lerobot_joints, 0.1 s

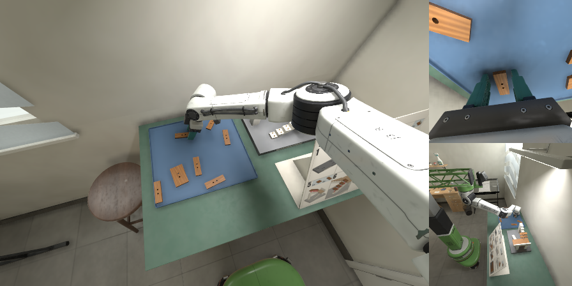R joints 24 69 -106 76 82 -52 -27, 916 169 23, 6 34 -94, -99 17 0, 44. Torso joints 568. Base. Head -17 60. Camera 506 176 612, 48 -15 -87, -29 -96 0
{"j1.pos": 24.4, "j2.pos": 69.0, "j3.pos": -106.1, "j4.pos": 75.9, "j5.pos": 82.0, "j6.pos": -51.9, "j7.pos": -27.3, "grip.pos": 47, "t1.pos": 567.5, "forward.pos": 0.0, "left.pos": 0.0, "turn_left.pos": 0.0, "pan.pos": -17.2, "tilt.pos": 60.1}

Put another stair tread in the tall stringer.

{"j1.pos": 24.6, "j2.pos": 68.8, "j3.pos": -106.3, "j4.pos": 76.0, "j5.pos": 81.5, "j6.pos": -51.4, "j7.pos": -27.2, "grip.pos": 47, "t1.pos": 567.6, "forward.pos": 0.0, "left.pos": 0.0, "turn_left.pos": 0.0, "pan.pos": -17.2, "tilt.pos": 60.1}
